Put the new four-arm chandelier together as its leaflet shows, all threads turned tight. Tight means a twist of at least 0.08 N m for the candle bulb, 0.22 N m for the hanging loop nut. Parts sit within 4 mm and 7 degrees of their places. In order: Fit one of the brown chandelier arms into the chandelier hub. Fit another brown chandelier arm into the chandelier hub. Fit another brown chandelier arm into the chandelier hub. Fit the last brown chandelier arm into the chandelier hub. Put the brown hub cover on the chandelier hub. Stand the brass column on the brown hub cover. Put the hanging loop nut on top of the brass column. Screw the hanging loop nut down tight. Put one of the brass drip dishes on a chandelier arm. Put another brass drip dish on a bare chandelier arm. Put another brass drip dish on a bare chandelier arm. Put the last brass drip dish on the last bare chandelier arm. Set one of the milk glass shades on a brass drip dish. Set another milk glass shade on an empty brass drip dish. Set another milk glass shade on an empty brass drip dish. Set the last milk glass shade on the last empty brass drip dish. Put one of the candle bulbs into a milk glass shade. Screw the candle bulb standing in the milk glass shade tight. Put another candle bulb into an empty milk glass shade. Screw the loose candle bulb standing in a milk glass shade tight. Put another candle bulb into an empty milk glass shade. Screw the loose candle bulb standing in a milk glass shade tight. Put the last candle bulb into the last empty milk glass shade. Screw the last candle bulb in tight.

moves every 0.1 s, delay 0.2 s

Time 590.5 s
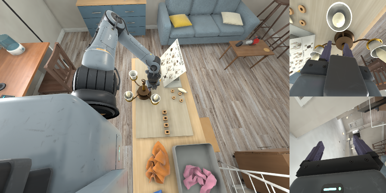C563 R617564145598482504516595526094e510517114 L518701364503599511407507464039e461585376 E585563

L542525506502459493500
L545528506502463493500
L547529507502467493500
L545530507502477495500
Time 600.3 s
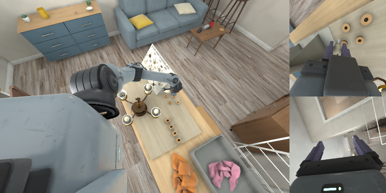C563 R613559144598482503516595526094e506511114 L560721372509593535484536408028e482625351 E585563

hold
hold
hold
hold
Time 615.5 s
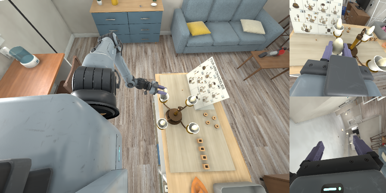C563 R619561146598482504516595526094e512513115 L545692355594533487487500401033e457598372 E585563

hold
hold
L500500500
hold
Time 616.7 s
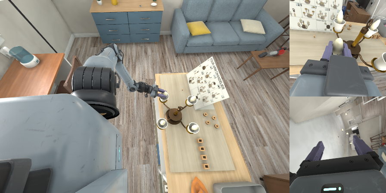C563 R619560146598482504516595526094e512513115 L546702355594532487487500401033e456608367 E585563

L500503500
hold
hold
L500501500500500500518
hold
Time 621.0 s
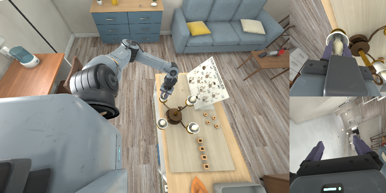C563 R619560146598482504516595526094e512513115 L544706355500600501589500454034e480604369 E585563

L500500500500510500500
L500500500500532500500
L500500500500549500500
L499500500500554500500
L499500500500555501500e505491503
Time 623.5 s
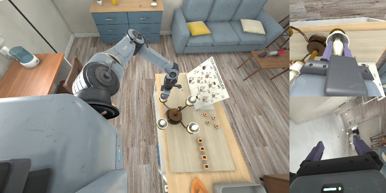C563 R619560146598482504516595526094e512513115 L544706355500600500529500596033e486593372 E585563

L500501500500555500500
L500500499500551500500
L500500499500545501500
L500501499500540501500
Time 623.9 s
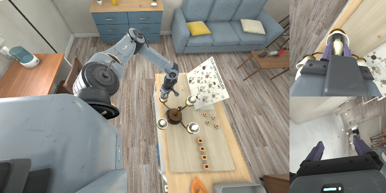C563 R619560146598482504516595526094e511513115 L544706355501600500590499543033e487592372 E585563

L500501500500529500500e506494500
L500500500500513500500
L500500500500503501500
hold
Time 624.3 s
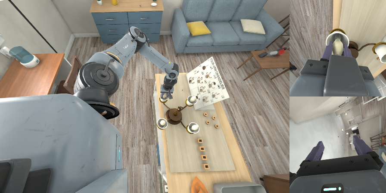C563 R619560146598482504516595526094e512513115 L544706355501600500600499493033e488590372 E585563

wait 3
L500501499
hold
hold
L500501499500500500512
hold
hold
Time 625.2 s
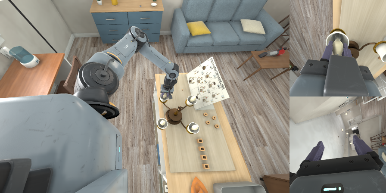C563 R619560146598482504516595526094e512513115 L544706355500600500600500493033e489590372 E585563

hold
L500500500500496501500
L500500500500476500500
L500500500500455500500
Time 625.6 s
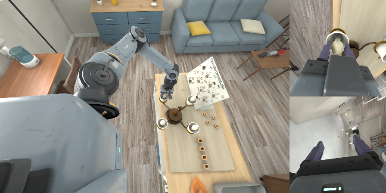C563 R619560146598482504516595526094e512513115 L544706355500600500600500493045e489590372 E585563

L499500500500446500500
L500499500500444500500
L500500500500444500500
L500500500500444500500
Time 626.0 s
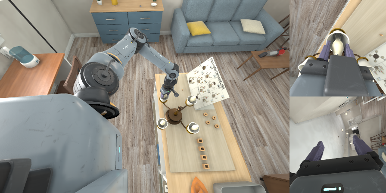C563 R619560146598482504516595526094e512513115 L544706355500600500583500556045e488591372 E585563

L500500500500444500500
L500500500500444500500
L500500500500444500500
L500500500500444500500e499501500
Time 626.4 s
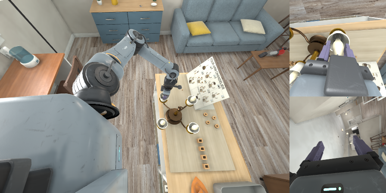C563 R619560146598482504516595526094e512513115 L544706355500600500511500599045e487593372 E585563

L500500500500443500500
L501500500500444500500
L499501500500444500500
L499500500500444500500
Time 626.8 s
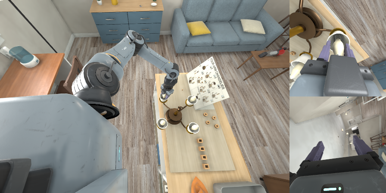C563 R619560146598482504516595526094e512513115 L544706355500600500432500573045e486594372 E585563

L500500500500444500500
L501500500500444500500
L500500500500444500500
L499500500500444500500
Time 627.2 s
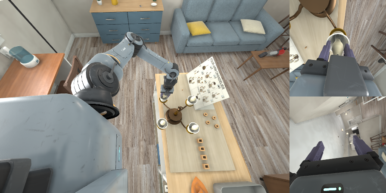C563 R619560146598482504516595526094e512513115 L544706355500600500400500496045e484596371 E585563

L500500500499444500500e499500500
L500500499499444500500
L501500500500443500500
L499501500500444500500
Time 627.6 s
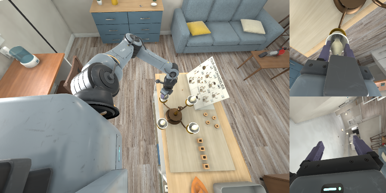C563 R619560146598482504516595526094e512513115 L544706355500600500438500422045e483598371 E585563

L500500500500444500500
L500499500500444500500
L500500500500444500500
L500501500499444500500
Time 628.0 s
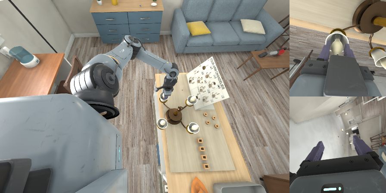C563 R619560146598482504516595526094e512513115 L544706355500600500519500402045e482600371 E585563

L500500500499444500500
L500500500500448500500
L500500500500467500500
hold
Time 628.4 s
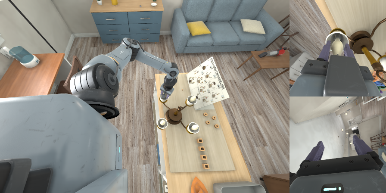C563 R619560146598482504516595526094e512513115 L544706355500600500586500449045e480602370 E585563

hold
hold
L500500500500500500496
hold
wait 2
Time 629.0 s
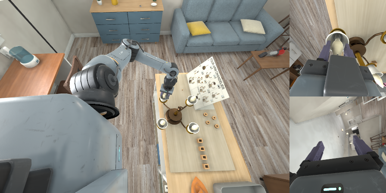C563 R619560146598482504516595526094e512513115 L544706355500600500594500467045e480603369 E585563

L500500500500500500496
hold
L500500500500500500496
hold
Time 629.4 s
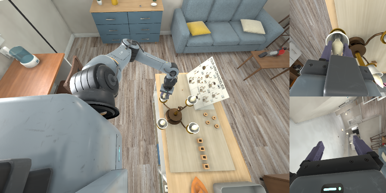C563 R619560146598482504516595526094e512513115 L544706355500600500594500467038e480603369 E585563

L500500500500500500496
hold
L500500499500504500500
L500500499500524500506
L500500500500544500500e505493502
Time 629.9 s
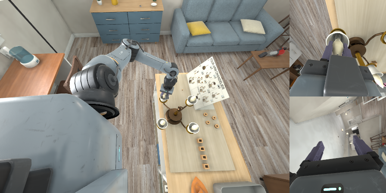C563 R619560146598482504516595526094e512513115 L544706355500600500594500466033e480603369 E585563

L501500500500553500500
L501500500500554501500
L500501499500555501500
L500501499500555500500
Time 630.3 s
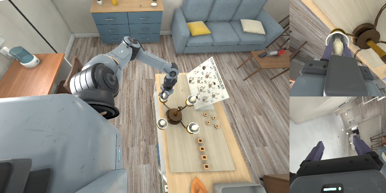C563 R619561146598482504516595526094e512513115 L544706355501600500554500416033e481601370 E585563

L500501499500555500500
L500501499500555500500
L500501499500555500500
L500501498500555500500
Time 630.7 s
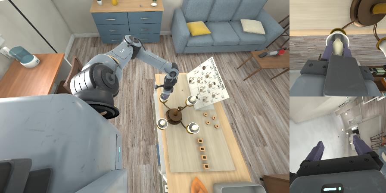C563 R619561146598482504516595526094e512513115 L544706355500600500473500404033e482599371 E585563

L500501498500555500500
L500501498500555500500
L501501499500555500500
L501501499500555500500e506495501
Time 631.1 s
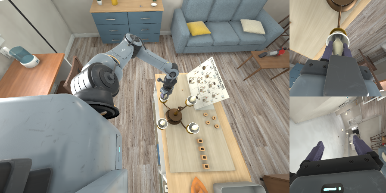C563 R619561146598482504516595526094e512513115 L544706355500600500410500456033e483598371 E585563

L500501499500555500500
L500501498500555501500
L500501499500555501500
L500501499500554500500
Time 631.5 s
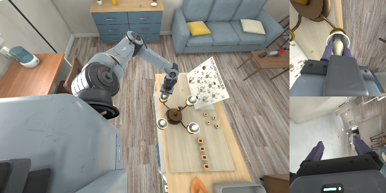C563 R619560146598482504516595526094e511513115 L544706355501600500407501537033e485595372 E585563

L500501499500555500500
L500501499500555500500
L500501500500555500500
L500501500501555500500
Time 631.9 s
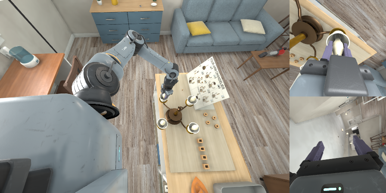C563 R619560146598482504516595526094e511513115 L544706355500600500466501594033e486594372 E585563

L500501500501555500500
L500501500501555500500e505495500
L500501500501555500500
L500501500500555500500
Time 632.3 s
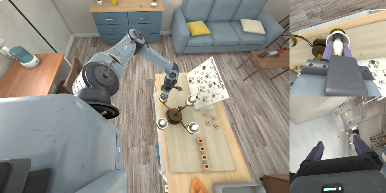C563 R619560146598482504516595526094e511513115 L544707355500600500547500588033e487593372 E585563

L500501500500555500500
L500501500500551500500
L499500500500531500500
L500500499500511501500
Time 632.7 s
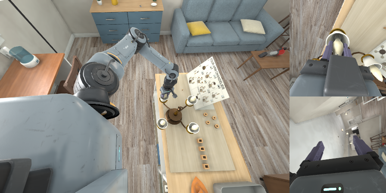C563 R619561146598482504516595526094e512513115 L544707355501600500597500524033e488591372 E585563

L500500500500502501500
hold
L499501500500499500512
hold
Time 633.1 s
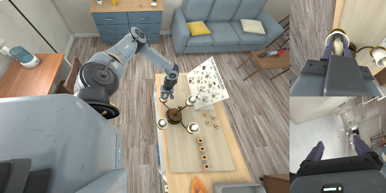C563 R619560146598482504516595526094e512513115 L544707355500600500600500506033e489591372 E585563

hold
hold
hold
hold
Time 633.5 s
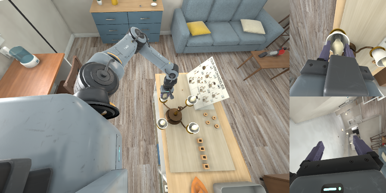C563 R619560146598482504516595526094e512513115 L544707355500600500600500507045e488591372 E585563

L501499500500496500500
L501499500500477500500
L500500500500455500500
L499500500500446500500
L499500500500444500500
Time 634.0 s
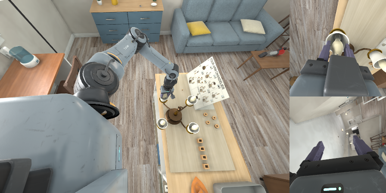C563 R619560146598482504516595526094e512513115 L544707355500600500598500522045e488591372 E585563

L500500500500443500500
L501500500500444500500
L500500500500444500500e500500500
L500500500500444500500
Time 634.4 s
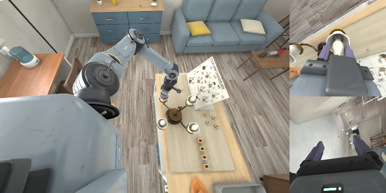C563 R619560146598482504516595526094e512513115 L544707355500600500549500587045e487593372 E585563

L500500500500444500500
L499501500499444500500
L500500500500444500500
L500500500500444500500
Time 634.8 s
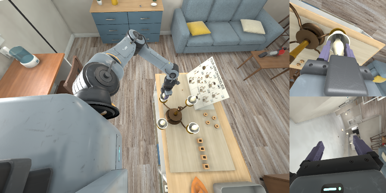C563 R619560146598482504516595526094e512513115 L544707355500600500466500594045e486594372 E585563

L501500499500444500500
L500500500500444500500
L500500500500443500500
L500500500500443500500
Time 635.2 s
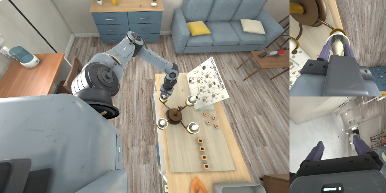C563 R619560146598482504516595526094e512513115 L544707355500600500406500535045e485596371 E585563

L501500500500444500500
L500500500499444500500
L499500500499444500500e499501500
L500500500500444500500
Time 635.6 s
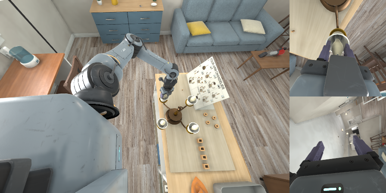C563 R619560146598482504516595526094e512513115 L544707355500600500412500452045e484598371 E585563

L501500500500444500500
L500501500500444500500
L500500500500444500500
L500500500500444500500
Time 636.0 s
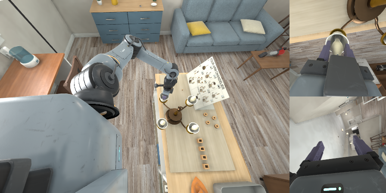C563 R619560146598482504516595526094e512513115 L544707355500600500479500402045e483599371 E585563

L500500500499444500500
L500500500499444500500
L500500500500444500500
L500500500500448500500
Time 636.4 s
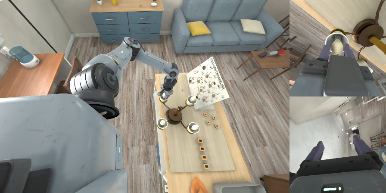C563 R619560146598482504516595526094e512513115 L544707355500600500561500420045e481602370 E585563

L500500500500467500500
hold
hold
hold
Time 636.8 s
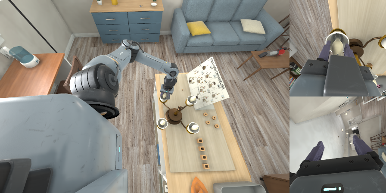C563 R619560146598482504516595526094e512513115 L544707355500600500598500479045e480604369 E585563

L500500500500500500496
hold
hold
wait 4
L500500500500500500496
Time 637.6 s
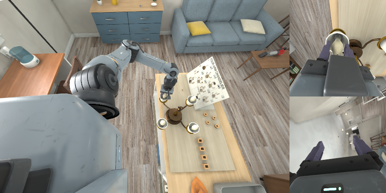C563 R619560146598482504516595526094e512513115 L544707355500600500598500480045e480604369 E585563

hold
L500500500500500500496
hold
L500500500500500500496
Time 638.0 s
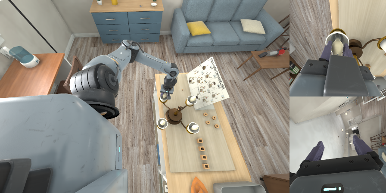C563 R619560146598482504516595526094e512513115 L544707355500600500598500480035e480604369 E585563

hold
hold
L500500500500513500500e503494502
L500500500500536500496
L500500500500551500500
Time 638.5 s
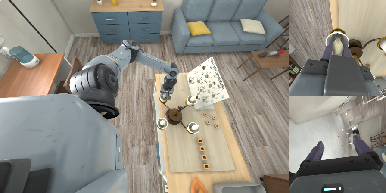C563 R619560146598482504516595526094e512513115 L544707355500600500598500480033e480604369 E585563

L500500499500556500500
L500500499500556501500
L500500499500556501500
L500501499500556500500
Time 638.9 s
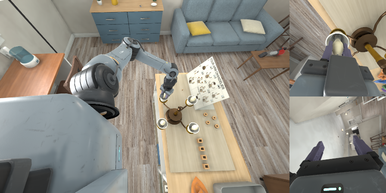C563 R619561146598482504516595526094e512513115 L544707355501600500564499423033e481601370 E585563

L500501499500556500500
L500501499501556500500
L501501499500556500500
L501501499500556500500
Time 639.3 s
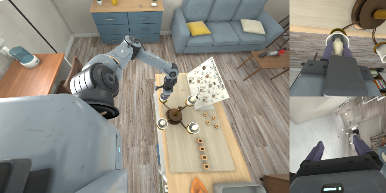C563 R619561146598482504516595526094e512513115 L544707355500600500483500401033e482600370 E585563

L501501499500556500500
L500501499500556500500
L500501498500557500500
L500501498500556500500e505494501
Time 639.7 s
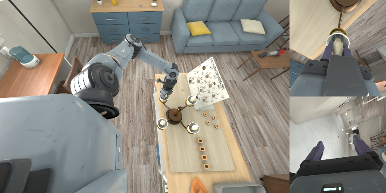C563 R619561146598482504516595526094e512513115 L544707355500600500415500448033e484598371 E585563

L500501499500556500500
L500501499500556501500
L500501499500557501500
L500501499500557500500
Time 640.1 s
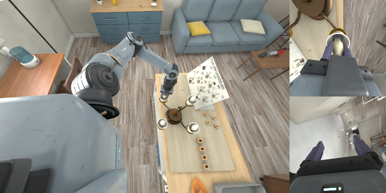C563 R619561146598482504516595526094e512513115 L544707355501600500405501531033e485596371 E585563

L500501499500556500500
L500501500500556500500
L500501500500556500500
L500501500500556500500
